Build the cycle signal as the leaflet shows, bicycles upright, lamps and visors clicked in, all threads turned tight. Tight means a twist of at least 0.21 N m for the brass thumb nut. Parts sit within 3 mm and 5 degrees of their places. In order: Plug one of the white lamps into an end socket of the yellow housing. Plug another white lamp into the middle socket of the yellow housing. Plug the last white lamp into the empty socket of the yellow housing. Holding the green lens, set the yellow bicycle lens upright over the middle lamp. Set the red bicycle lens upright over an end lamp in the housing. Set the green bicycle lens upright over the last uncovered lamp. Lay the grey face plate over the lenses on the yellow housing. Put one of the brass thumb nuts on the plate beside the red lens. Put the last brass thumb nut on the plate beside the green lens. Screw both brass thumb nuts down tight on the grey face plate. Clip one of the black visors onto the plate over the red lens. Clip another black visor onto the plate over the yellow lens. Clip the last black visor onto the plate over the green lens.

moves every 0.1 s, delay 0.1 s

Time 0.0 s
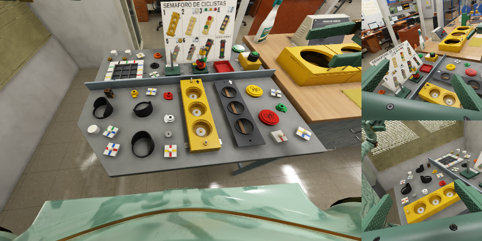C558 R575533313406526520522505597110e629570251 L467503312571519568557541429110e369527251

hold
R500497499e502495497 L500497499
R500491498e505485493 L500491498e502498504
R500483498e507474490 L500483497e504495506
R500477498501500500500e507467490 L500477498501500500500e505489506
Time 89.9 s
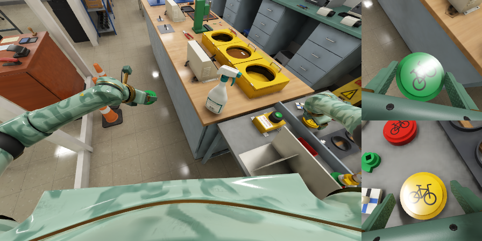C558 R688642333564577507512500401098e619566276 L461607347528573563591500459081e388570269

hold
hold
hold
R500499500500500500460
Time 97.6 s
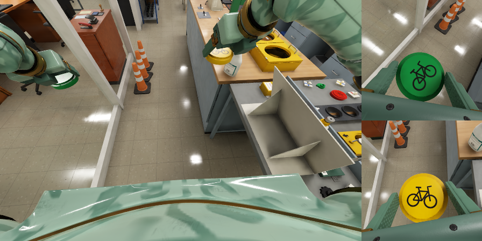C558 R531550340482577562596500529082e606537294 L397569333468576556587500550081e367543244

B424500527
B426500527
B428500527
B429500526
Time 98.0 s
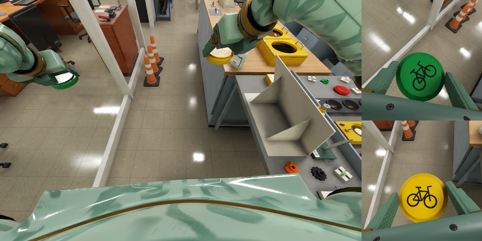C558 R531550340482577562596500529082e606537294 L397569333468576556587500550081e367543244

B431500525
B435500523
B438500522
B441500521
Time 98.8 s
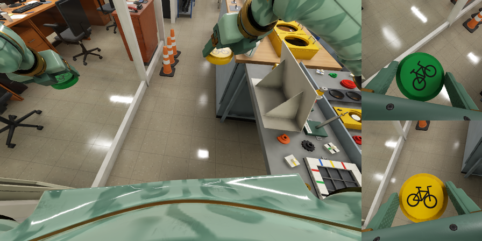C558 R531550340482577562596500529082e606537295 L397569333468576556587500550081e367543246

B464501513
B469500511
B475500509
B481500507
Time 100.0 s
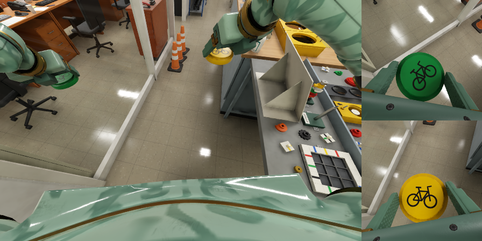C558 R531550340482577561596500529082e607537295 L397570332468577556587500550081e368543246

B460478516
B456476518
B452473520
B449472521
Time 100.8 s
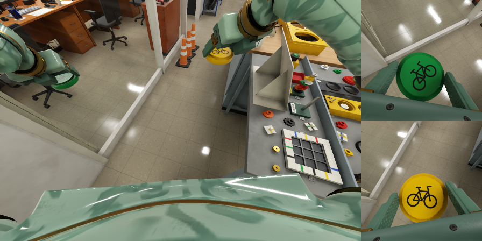C558 R531550340482577562596500529082e607537295 L397569333468576556587500550081e369543246

B453475519
B458477517
B463480515
B469483513
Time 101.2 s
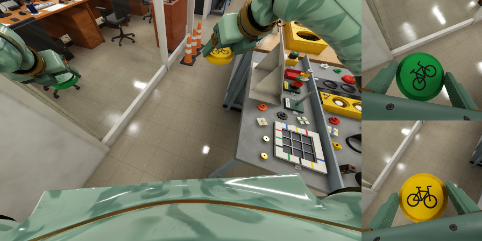C558 R531550340482576562596500529082e607537296 L397569333468576556587500550081e368543247

B476487510
B484491507
B491495504
hold
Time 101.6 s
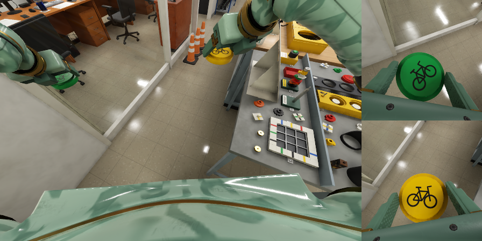C558 R531550340482576562596500529082e606537297 L397569333468576556587500550081e367543249

B498498501
B496495502
B493491504
B490489505
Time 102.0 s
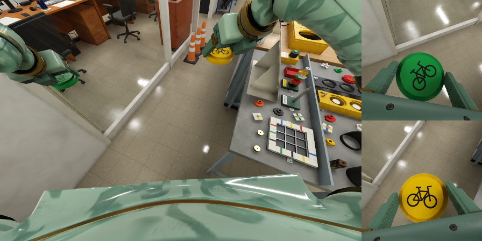C558 R531550340482577561596500529082e607537296 L397570332468577556587500550081e368543248

B488486507
B486483508
B484480509
B481478510
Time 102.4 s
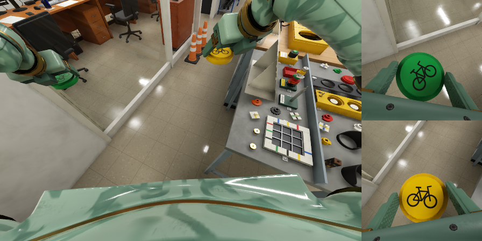C558 R531550340482577562596500529082e607537296 L397569332468577556587500550081e369543247

B479476511
B477474512
B476471513
B474468515
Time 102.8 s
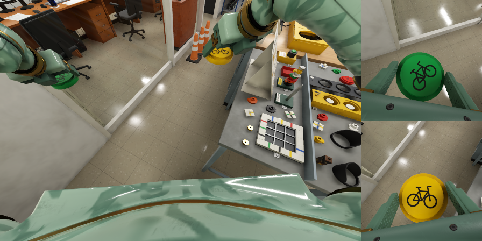C558 R531550340482577562596500529082e608537296 L397569332468576556587500550081e369543247

B473467515
B471465516
B469463517
B468462518
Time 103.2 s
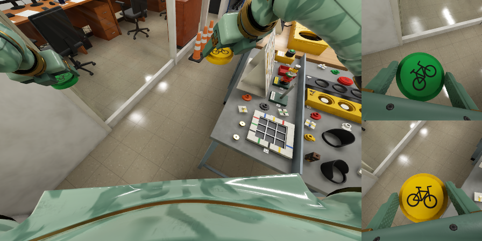C558 R531550340482577562596500529082e608537295 L397569332468577556587500550081e369543246

B467461518
B467459518
B466458519
B465458519
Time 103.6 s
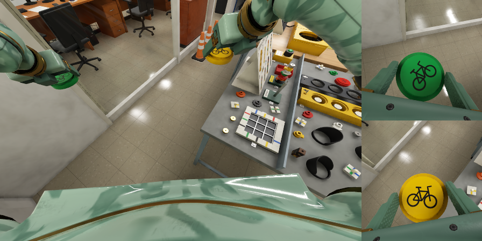C558 R531550340482577562596500529082e608537296 L397569333468576556587500550081e369543246

B464457520
B464456520
B464456520
B464457520
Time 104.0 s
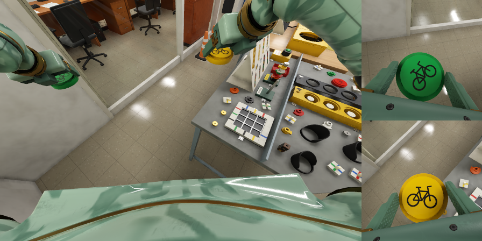C558 R531550340482577562596500529082e608537296 L397569333468576556587500550081e369543246

B465457520
B465457520
B465458519
B465459519
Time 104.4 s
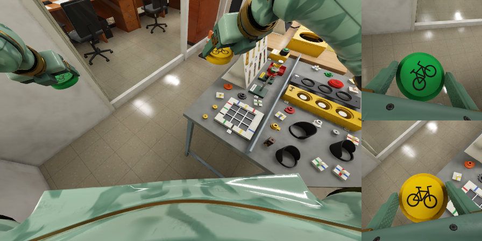C558 R531550340482577562596500529082e608537295 L397569332468576556587500550081e369543246

B467460518
B468460518
B469462517
B470464517
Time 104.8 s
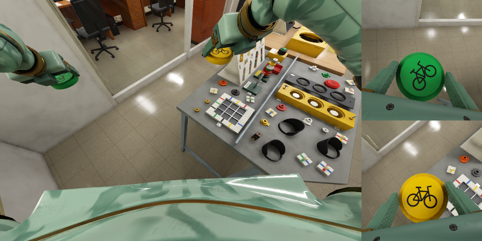C558 R531550340482577562596500529082e608537296 L397569332468576556587500550081e369543247

B471466516
B472467515
B474469514
B477471513
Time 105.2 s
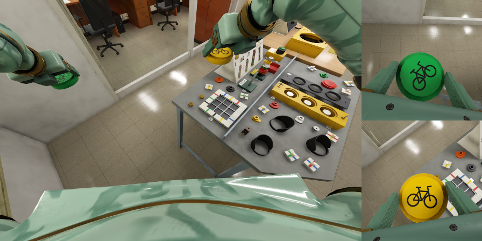C558 R531550340482577562596500529082e607537296 L397569333468576556587500550081e369543247

B479474512
B480477511
B482479510
B484481508
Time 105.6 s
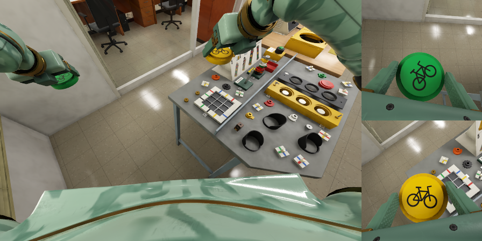C558 R531550340482577562596500529082e607537296 L397569332468576556587500550081e368543248

B487484507
B489487506
B491490505
B493493503
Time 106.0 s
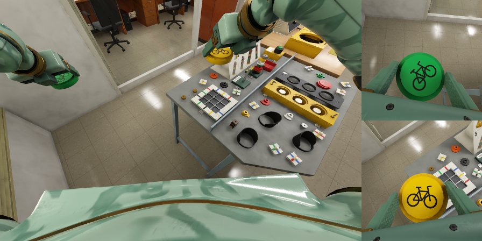C558 R531550340482577562596500529082e606537296 L397569332468576556587500550081e367543248

B496496502
hold
B498496502
B496491503
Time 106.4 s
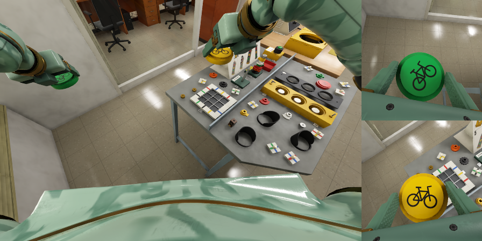C558 R531550340482577562596500529082e606537297 L397569332468576556587500550081e367543249

B492485506
B489480508
B486475510
B484470512
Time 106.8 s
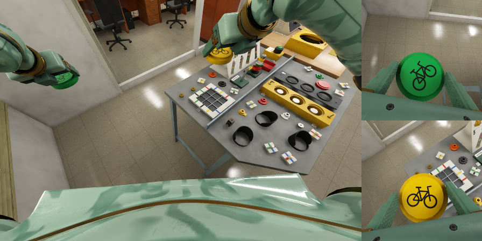C558 R531550340482577562596500529082e607537296 L397569333468576556587500550081e369543248

B482466514
B480462516
B478459517
B477456518
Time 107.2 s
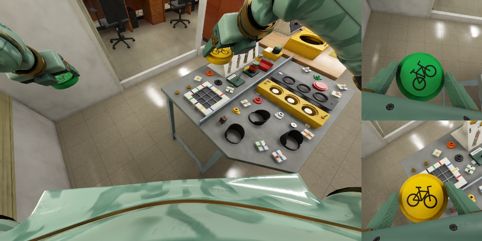C558 R531550340482577562596500529082e608537296 L397569332468577556587500550081e369543247

B476455518
B476454518
B476454519
B476455519
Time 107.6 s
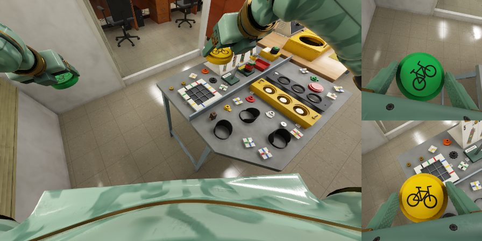C558 R531550340482577562596500529082e608537296 L397569332468576556587500550081e369543247

B477456518
B478459516
B480462515
B482466514
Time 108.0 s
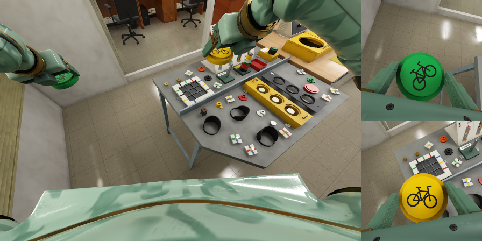C558 R531550340482577562596500529082e607537296 L397569332468576556587500550081e369543247

B484470512
B486475510
B489480508
B492485506
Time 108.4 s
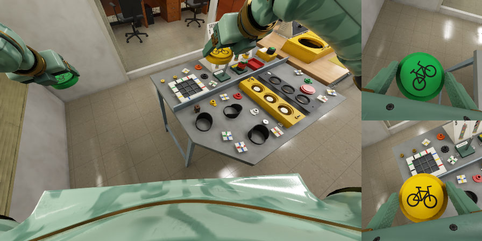C558 R531550340482577562596500529082e607537297 L397569332468576556587500550081e368543248

B495491504
hold
B500497501
B500494502
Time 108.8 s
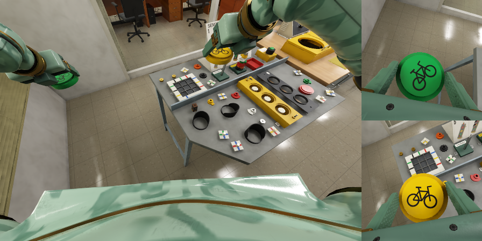C558 R531550340482577562596500529082e606537297 L397569332468576556587500550081e367543249

B500488504
B500484506
B500479507
B499475509
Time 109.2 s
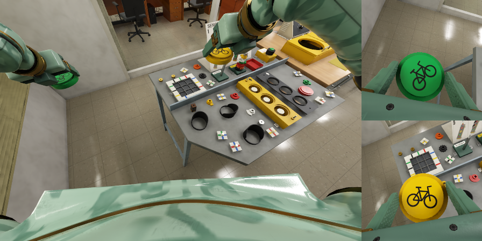C558 R531550340482577562596500529082e607537297 L397569333468576556587500550081e368543249

B499471511
B500467512
B500463513
B499459515
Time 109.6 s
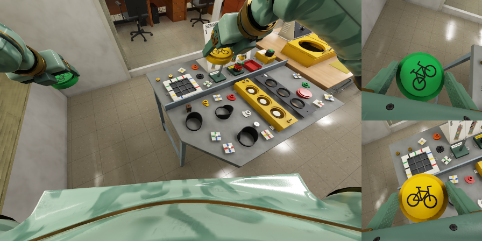C558 R531550340482577562596500529082e608537297 L397569333468576556587500550081e369543249

B499456516
B500453517
B500450518
B500447519
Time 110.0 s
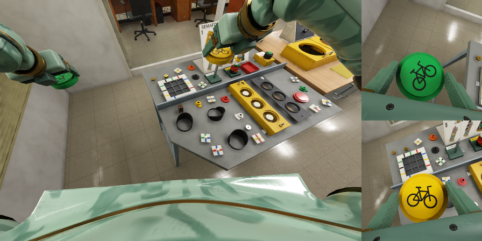C558 R531550340482577562596500529082e608537298 L397569333468576556587500550081e370543248

B499444520
B499443520
B500441521
B500440522
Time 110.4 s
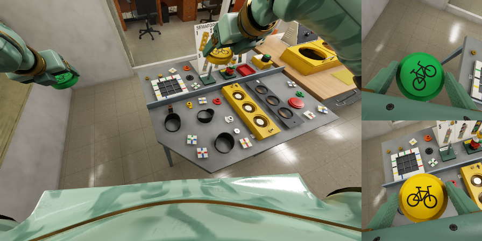C558 R531550340482577562596500529082e609537298 L397569333468576556587500550081e370543248

B500438522
B499437522
B500437523
B500437523
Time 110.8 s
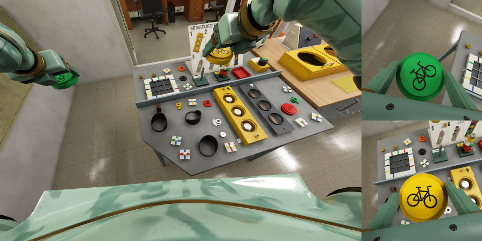C558 R531550340482577562596500529082e609537298 L397569332468576556587500550081e370543248

B500437522
B499438522
B499439522
B500439522
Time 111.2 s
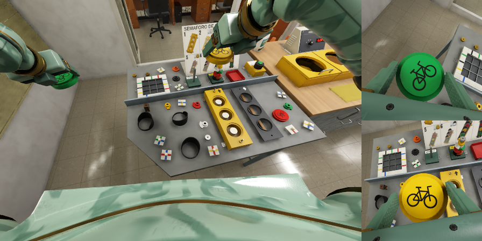C558 R531550340482577562596500529082e609537297 L397569332468576556587500550081e370543248

B500441521
B500443521
B499445520
B499447519
